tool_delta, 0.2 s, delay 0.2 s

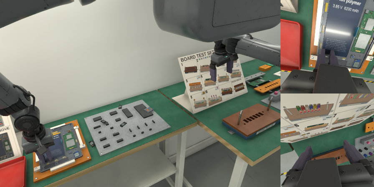R 393 413 881, 18 98 10, 89 -20 42, 94. L -398 556 512, -5 99 10, 89 0 45, 15. Base. Camera 587, -3 49 87, 100 6 0

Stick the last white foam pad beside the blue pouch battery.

R500500500 L499500502500499500500 B500500500
